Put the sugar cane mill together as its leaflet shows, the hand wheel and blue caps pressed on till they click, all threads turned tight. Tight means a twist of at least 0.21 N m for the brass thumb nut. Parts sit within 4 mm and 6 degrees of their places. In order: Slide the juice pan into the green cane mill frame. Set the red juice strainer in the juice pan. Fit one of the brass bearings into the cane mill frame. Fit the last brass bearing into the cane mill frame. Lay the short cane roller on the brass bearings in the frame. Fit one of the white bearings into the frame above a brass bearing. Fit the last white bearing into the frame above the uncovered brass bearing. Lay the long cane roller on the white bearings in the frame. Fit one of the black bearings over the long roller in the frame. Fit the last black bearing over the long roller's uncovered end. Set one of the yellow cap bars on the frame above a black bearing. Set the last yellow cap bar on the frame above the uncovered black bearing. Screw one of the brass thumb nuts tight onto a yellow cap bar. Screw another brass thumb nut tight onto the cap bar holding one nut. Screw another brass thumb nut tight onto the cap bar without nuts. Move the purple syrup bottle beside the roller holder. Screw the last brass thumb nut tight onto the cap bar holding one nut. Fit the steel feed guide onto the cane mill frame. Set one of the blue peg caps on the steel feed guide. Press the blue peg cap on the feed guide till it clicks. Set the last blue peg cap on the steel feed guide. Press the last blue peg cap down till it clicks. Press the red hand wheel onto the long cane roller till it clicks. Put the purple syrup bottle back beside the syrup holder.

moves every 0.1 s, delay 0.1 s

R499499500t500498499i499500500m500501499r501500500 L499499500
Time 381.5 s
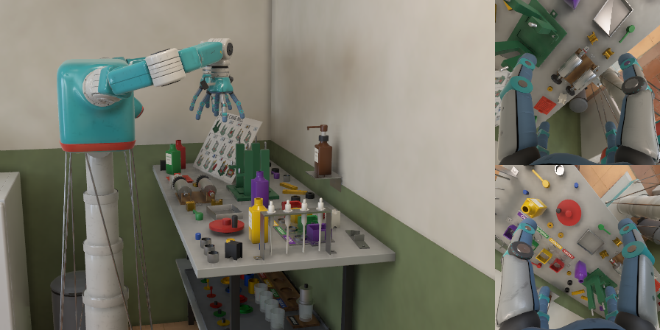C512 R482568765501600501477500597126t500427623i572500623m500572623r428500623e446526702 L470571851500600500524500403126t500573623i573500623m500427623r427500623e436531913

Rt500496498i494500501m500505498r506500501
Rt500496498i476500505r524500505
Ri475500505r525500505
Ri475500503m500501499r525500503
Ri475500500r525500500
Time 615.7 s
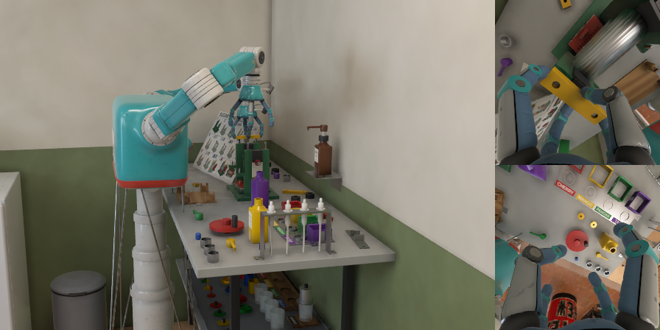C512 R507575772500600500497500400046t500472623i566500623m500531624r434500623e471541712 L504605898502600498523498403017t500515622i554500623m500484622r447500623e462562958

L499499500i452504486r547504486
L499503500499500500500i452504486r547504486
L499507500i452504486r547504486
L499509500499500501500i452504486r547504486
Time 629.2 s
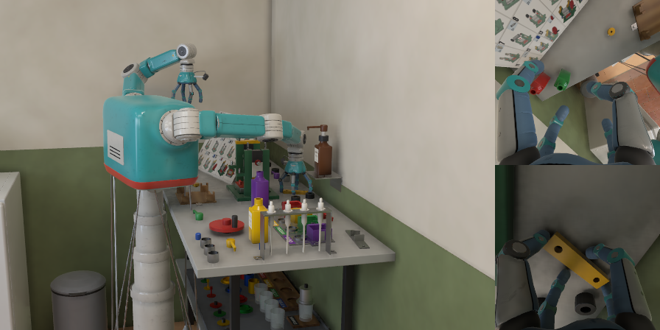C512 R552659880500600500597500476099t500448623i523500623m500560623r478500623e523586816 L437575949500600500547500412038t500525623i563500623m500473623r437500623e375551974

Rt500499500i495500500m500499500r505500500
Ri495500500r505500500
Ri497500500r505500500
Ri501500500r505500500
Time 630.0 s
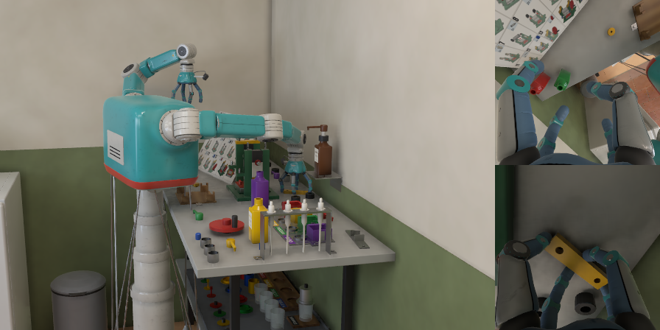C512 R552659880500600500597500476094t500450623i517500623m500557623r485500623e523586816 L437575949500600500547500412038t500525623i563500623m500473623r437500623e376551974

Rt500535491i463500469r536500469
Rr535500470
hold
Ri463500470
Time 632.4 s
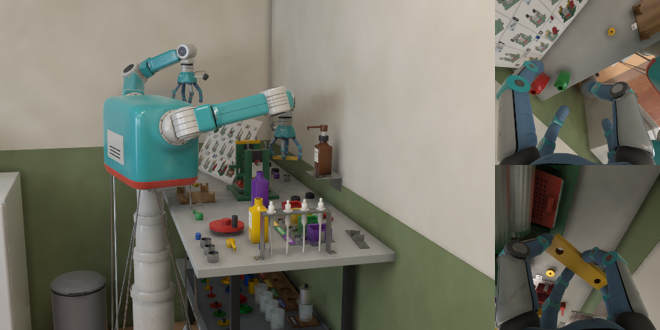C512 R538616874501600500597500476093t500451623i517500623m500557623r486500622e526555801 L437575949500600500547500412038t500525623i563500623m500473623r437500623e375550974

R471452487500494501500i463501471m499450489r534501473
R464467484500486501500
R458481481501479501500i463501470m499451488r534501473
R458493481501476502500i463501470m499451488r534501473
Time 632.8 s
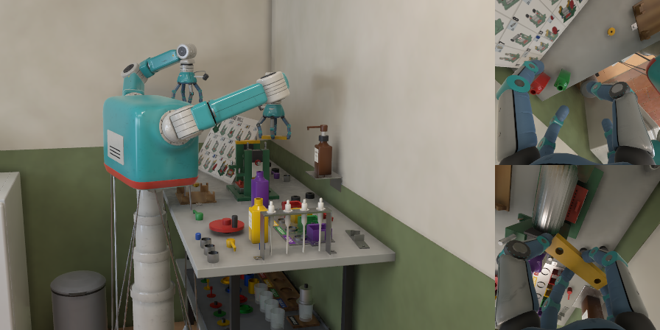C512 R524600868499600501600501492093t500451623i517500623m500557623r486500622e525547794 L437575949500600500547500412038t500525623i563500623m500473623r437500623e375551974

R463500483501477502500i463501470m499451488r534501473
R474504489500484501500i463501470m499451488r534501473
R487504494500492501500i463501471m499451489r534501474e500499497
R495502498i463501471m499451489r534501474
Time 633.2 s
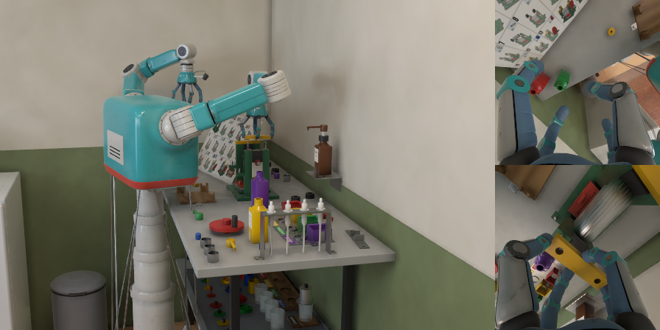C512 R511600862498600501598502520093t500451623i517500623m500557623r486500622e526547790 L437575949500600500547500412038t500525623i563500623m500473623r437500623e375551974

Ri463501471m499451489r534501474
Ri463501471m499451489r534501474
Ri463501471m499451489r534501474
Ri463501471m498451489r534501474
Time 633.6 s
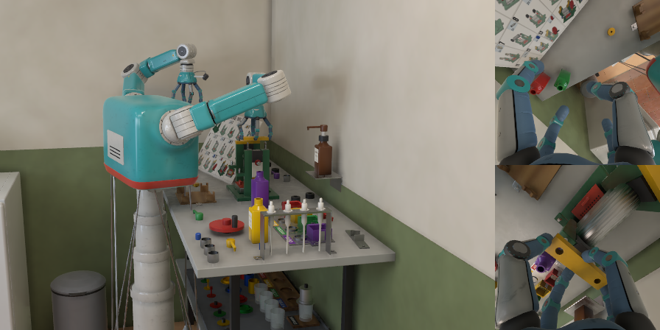C512 R510601862497600501598503521093t500451623i517500623m500557623r486500622e526546790 L437575949500600500547500412038t500525623i563500623m500473623r437500623e375551974

R500499498499500499500i463501471m498451489r534501474
R501501498499499498500i463501471m498451489r534502474
R501504498499499498500i463502471m498451489r534502474
R501506499i464502471m498451489r534502474
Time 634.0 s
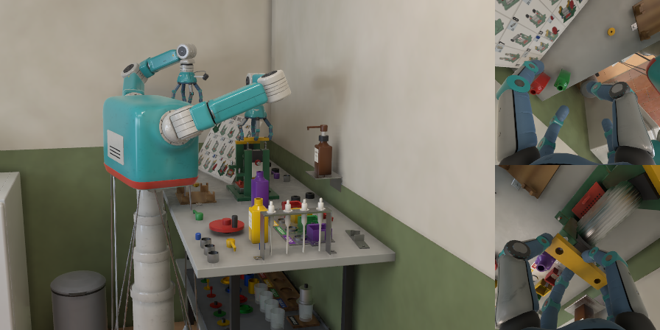C512 R511602861499600500598501522093t500451623i517500623m500557623r486500622e526547790 L437575949500600500547500412038t500525623i563500623m500473623r437500623e375551974

R500506499i464502471m498451489r534502474
R499506499i464502471m498451489r533502474
Ri464502471m498451489r533502474
Ri464502471m498451489r533502474
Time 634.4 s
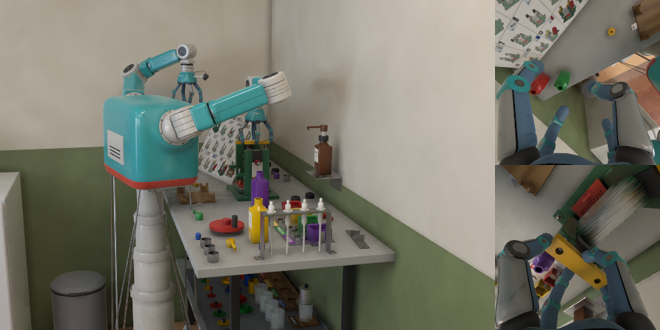C512 R511605861499600500598501522093t500451623i517500623m500557623r486500622e526548790 L437575949500600500547500412038t500525623i563500623m500473623r437500623e375551974

Ri464502471m498451489r533502474
Ri464502471m498451488r533502474
R499499500t500534491i464502471m498451488r533502474
R499503500500500499500i464502471m498451488r533502474
R499507499500499499500i464502471m498451488r533502474
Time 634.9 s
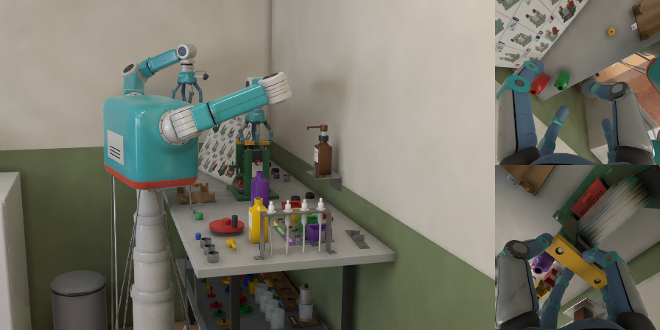C512 R511607861500600500598500522093t500451623i517500623m500557623r486500622e527548790 L437575949500600500547500412038t500525623i563500623m500473623r437500623e375551974

R499509499i464502472m498451489r533502475
R500509499i464502472m498451489r533502475
R499507500i464502472m498451489r533502475
R499503500i464502471m498451489r533502475
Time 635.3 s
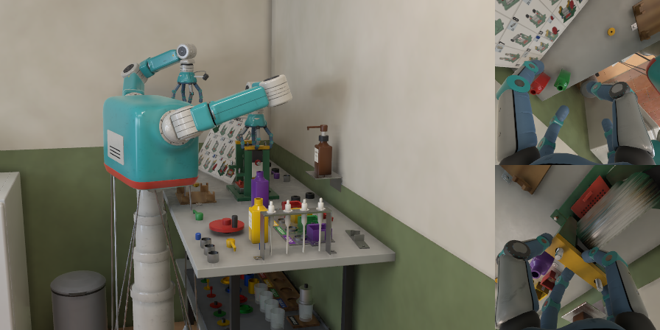C512 R511611861500600500597500522093t500451623i517500623m500557623r486500622e527551791 L437575949500600500547500412038t500525623i563500623m500473623r437500623e375551974

R499500500i464502471m498452489r533502475
Ri464502472m497452489r533502475
Ri464502472m497452489r533502475
Ri464502472m497451489r533502475
Rt500514499i477502486m498475500r519502489
Rt500485499i507500499m500507500r493500499
Rt500481497m500508500
Rt500478496i507500499m500509499r493500499
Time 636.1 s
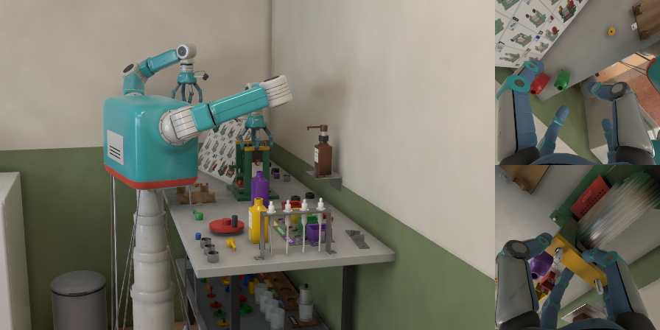C512 R511611861500600500597500522106t500441622i520500622m500561624r483500622e527551791 L437575949500600500547500412038t500525623i563500623m500473623r437500623e375551974

Rt500488498i508500499r491500500
R499499499t500499501i506500501m500501500r494500501
Rt500505503i504500501m500498500
Rt500506503i501500502
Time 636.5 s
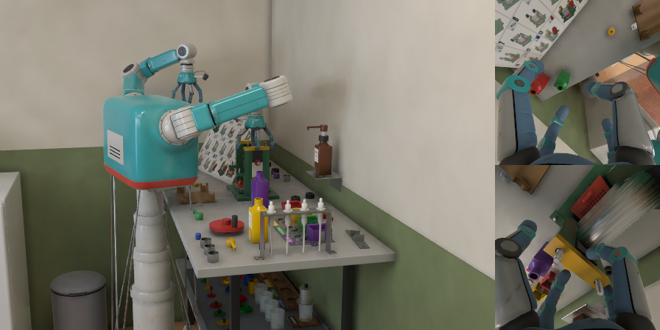C512 R511611861500600500597500522122t500430621i526500622m500566623r475500622e527551791 L437575949500600500547500412038t500525623i563500623m500473623r437500623e375551974

R500499500t500505502r500500501
Rm500499500
hold
hold
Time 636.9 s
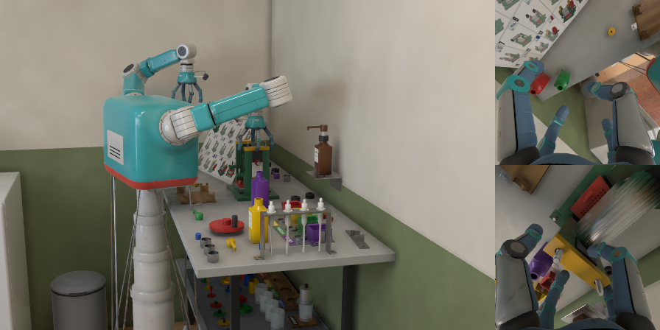C512 R511611861500600500597500522113t500436623i527500623m500563623r475500623e527551791 L437575949500600500547500412038t500525623i563500623m500473623r437500623e375551974

R499491499t500501500
R499484499
R499481500
R500483500
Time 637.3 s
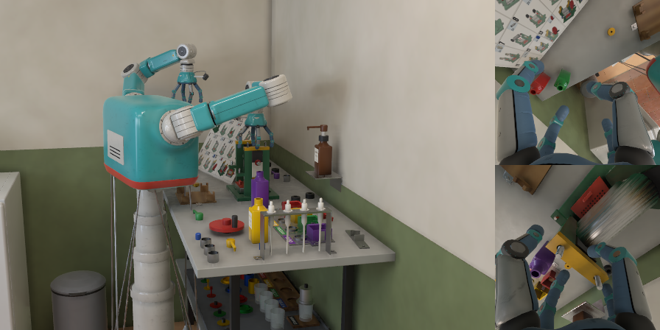C512 R511606861500600500597500522112t500437623i527500623m500563623r475500623e527549790 L437575949500600500547500412038t500525623i563500623m500473623r437500623e375551974

R500488500
hold
hold
hold
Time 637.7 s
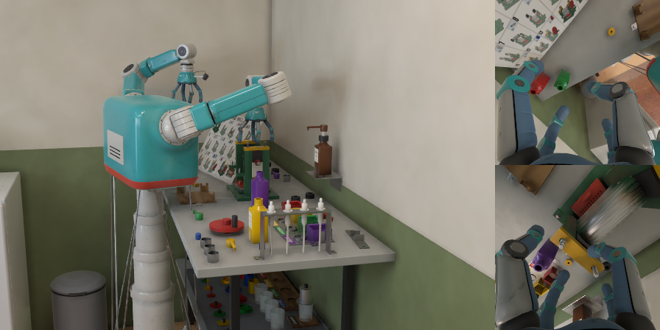C512 R511603861500600500597500522112t500437623i527500623m500563623r475500623e526548790 L437575949500600500547500412038t500525623i563500623m500473623r437500623e375551974

R499497499 L499497499
R499492499e502500501 L499492499e503498502
R499485499e503498501 L499485499e505494503
R499479500500500499500e503494502 L499479500e506490503
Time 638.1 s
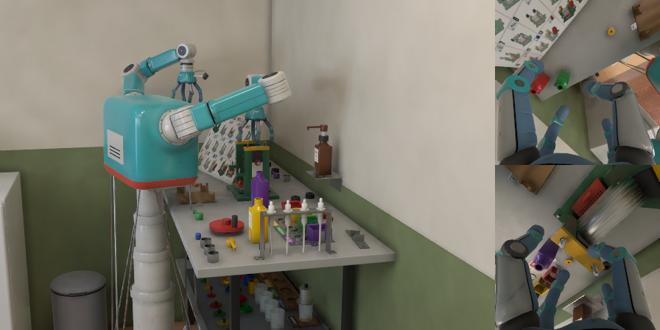C512 R511601861500600500597500523112t500437623i527500623m500563623r475500623e527547790 L437573949500600500547500412038t500525623i563500623m500473623r437500623e377549975

R499475500e502491502 L499474500e508488503
R499475500e502489501 L499475500e506486503
R499478499e502487501 L499478499e504484502
R499477499e501485501 L499477499e502481501
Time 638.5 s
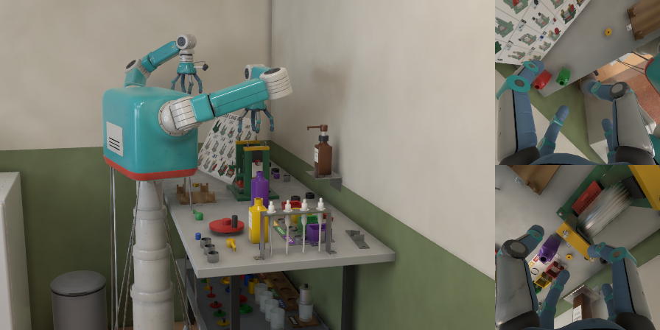C512 R511591861501600500597500522112t500437623i527500623m500563623r475500623e528542791 L437563949500600499547500412038t500525623i563500623m500473623r437500623e379543976

R500477499e501485501 L499477500e501480500
R500479500e501486501 L500478500e500480500
R499480500e501486501 L500479499e500480500
R499480499e501487501 L500480499e499480500
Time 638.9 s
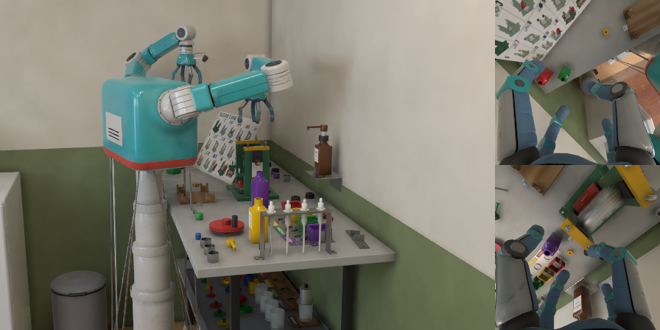C512 R511582861501600500597499523112t500437623i527500623m500563623r475500623e528536791 L437553949500600499547500412038t500525623i563500623m500473623r437500623e380534976

R499480499e501487501 L499480499e499481500
R499481500e501488502 L499481500e499482500
R499480500e501488502 L499481500e499482500
R499482500e502490502 L499482500e499482500
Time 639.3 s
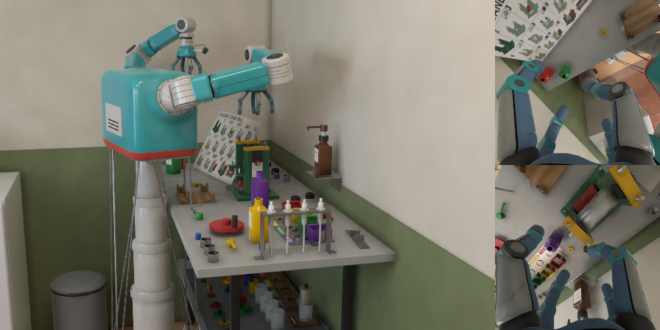C512 R511574861501600500597499523112t500437623i527500623m500563623r475500623e529530792 L437545949500600500547500412038t500525623i563500623m500473623r437500623e379526976

R499487499e502494502 L499487499e497484500
Re502501501
hold
hold
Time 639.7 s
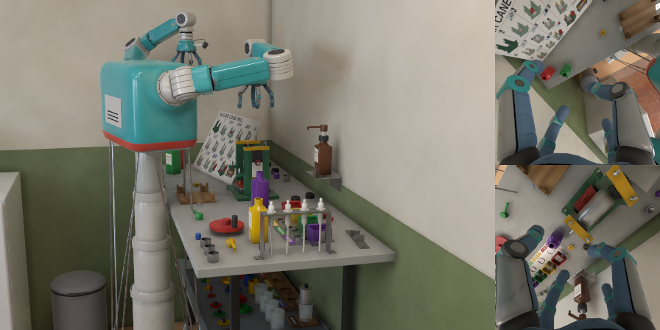C512 R511570861500600500597500522112t500437623i527500623m500563623r475500623e529529792 L437542949500600500547500412038t500525623i563500623m500473623r437500623e379522976

hold
hold
R499505492500497500500t500508500i503500500m500495500r495500500
R500513482500494500500t500520500m500487500
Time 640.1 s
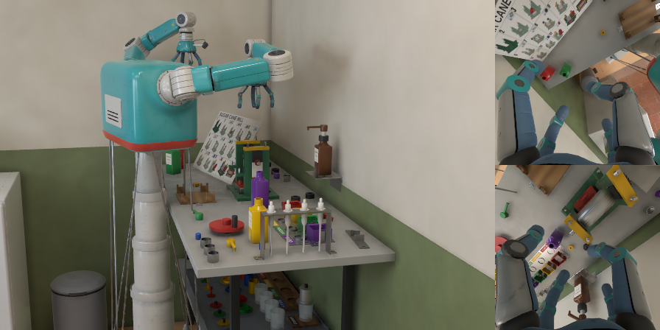C512 R511570861501600500597500523112t500437623i527500623m500563623r475500623e530530791 L437542949500600500547500412038t500525623i563500623m500474623r437500623e379522976

R501525469500490500500t500519500r496500500
R500534459500487501500t500515499m500488500
R499539453500485501500t500511499m500488500
R499540451500484500500t500512500m500488500
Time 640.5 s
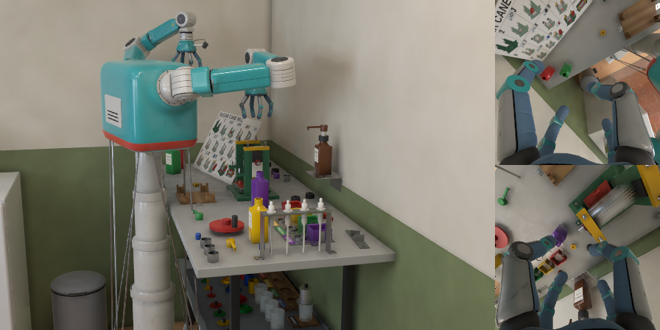C512 R512583846500600500592500538078t500458623i530500623m500550623r471500623e531538774 L437542949500600499547500412038t500525623i563500623m500473623r437500623e379522976

R499540451500484500500t500511500m500488500
R499540451500484500500t500505500m500488500
R500541450500484500500
R500541451500484501500t500508498i487500496m500488498r513500496
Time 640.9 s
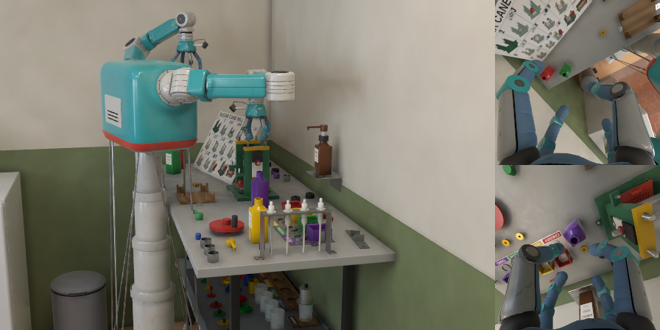C512 R512604822500600500578500562053t500468623i530500623m500535623r471500623e527546752 L437542949500600499547500412038t500525623i563500623m500473623r437500623e379522976

R499540452500484501500t500502500i500500499m500497500r499500500
R499540452499484500500t500505499i493500498m500492498r507500498e477500458
R500541451500484500500t500498501i506500502m500500501r494500502
R500541452500484500500t500498501
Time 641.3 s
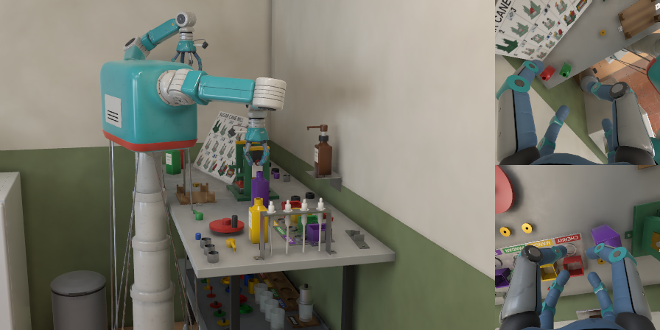C512 R512620804500600500564500577042t500473622i525500622m500529622r475500622e516547732 L437542949500600499547500412038t500525623i563500623m500473623r437500623e379522976

R500541451500483500500
R500541451500484500500
R500539453500485500500
R500537456500485500500
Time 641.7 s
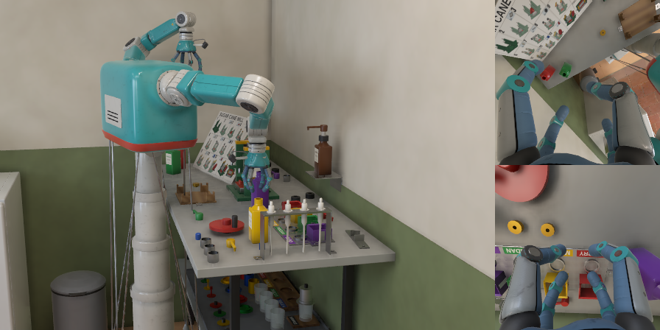C512 R512638783500600500544500590045t500471623i529500623m500529623r471500623e506546721 L437541949500600499547500412038t500525623i563500623m500473623r437500623e379522976

R500528466500488500500
R500518477500492500500
R500508489
R499502496
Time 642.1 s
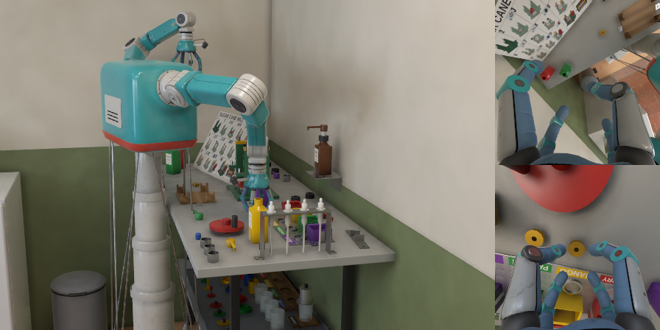C512 R512649770500600500529500596045t500471623i529500623m500530623r471500623e503546718 L437541949500600500547500412038t500525623i563500623m500473623r437500623e379522976

hold
hold
R500502502
R501507503
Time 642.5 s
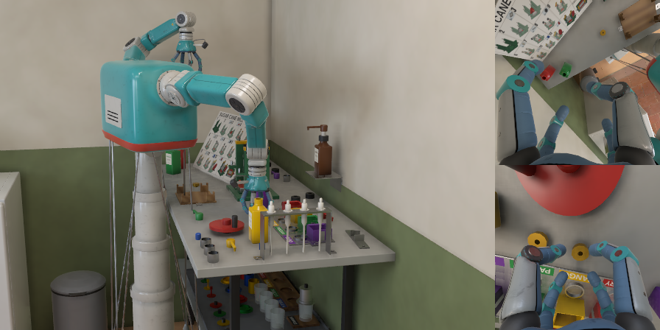C512 R512650770500600500529500596045t500471623i529500623m500530623r471500623e503547718 L437541949500600500547500412038t500525623i563500623m500473623r437500623e379522976

R501513503
R500517502
R500516501
R500511500
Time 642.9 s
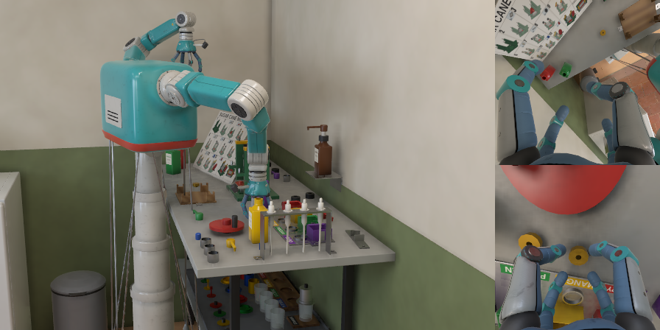C512 R513656771500600500529500596045t500471623i529500623m500530623r471500623e505553720 L437542949500600500547500412038t500525623i563500623m500473623r437500623e379522976

R499506500
hold
hold
hold
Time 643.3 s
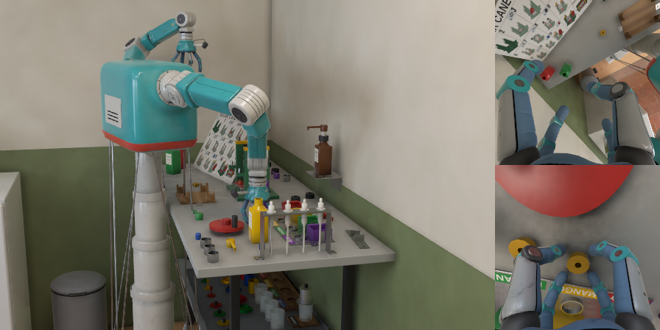C512 R513659771500600500529500596045t500471623i529500623m500530623r471500623e505554720 L437541949500600500547500412038t500525623i563500623m500473623r437500623e379522976

Rt500509500i491500500m500492500r509500500
Rt500512500i488500500m500488500r512500500
Rt500513500i487500500m500488500r513500500
Rt500502499i496500499m500497499r504500499
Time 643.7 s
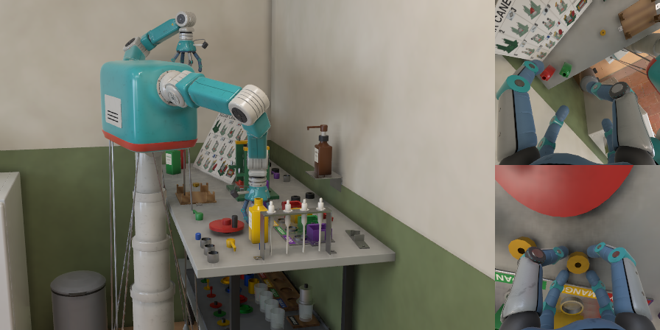C512 R513659771500600500529500596030t500479624i522500624m500523623r478500624e505554720 L437541949500600500547500412038t500525623i563500623m500473623r437500623e379522976

Rt500507497i490500496m500490496r510500496
Rt500511494i483500491m500483492r517500491
Rt500515493i479500489m500480490r520500489
Rr520500489
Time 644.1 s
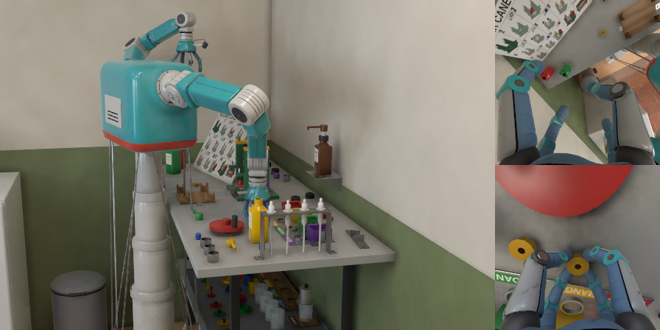C512 R513659771500600500529500596023t500482623i518500623m500519623r482500623e505554720 L437541949500600500547500412038t500525623i563500623m500473623r437500623e379522976

Ri480500489m500481490
Rm500480489r520500489
Rt500514493i479500489
Ri479500488
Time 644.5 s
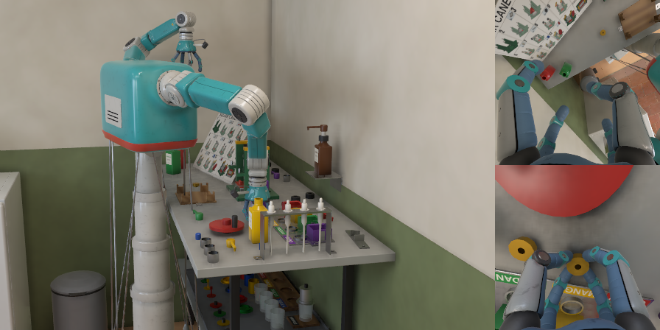C512 R513659771500600500529500596022t500483623i518500623m500519622r482500623e505554720 L437541949500600500547500412038t500525623i563500623m500473623r437500623e379522976

Rt500514492m500479489r521500488
R500495500
R500488500
R500482500
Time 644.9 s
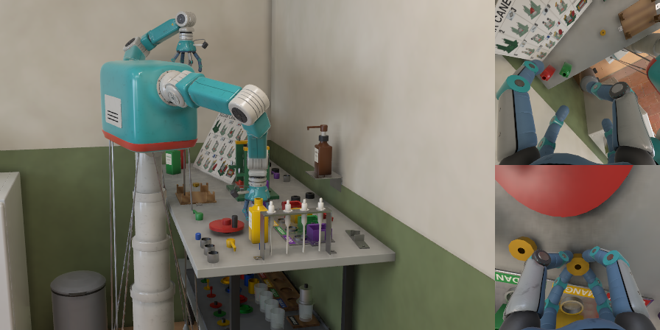C512 R513658771500600500529500596022t500483622i518500623m500519622r482500622e505553720 L437541949500600500547500412038t500525623i563500623m500473623r437500623e379522976

R499480500
R500485500
hold
hold
